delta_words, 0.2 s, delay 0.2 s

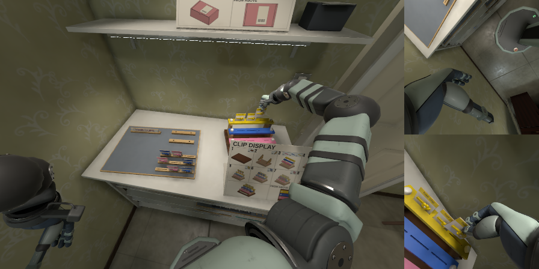R 343 469 636, 0 100 8, -1 -8 100, 0, tips 13 33 105, 21 43 106, 5 45 105, -8 36 47. L -317 381 2, -9 55 -83, 27 -79 -55, 81, tips 13 10 103, 18 -89 104, 3 -90 105, -11 -90 102. Base. Head -26 47. Camera 718, 0 73 68, 100 0 0

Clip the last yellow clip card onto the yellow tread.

R right 42 down 25 away 19 ccw 1t502510497i498494498m500496498r500500500 L right 0 tipaway 0 B500500500
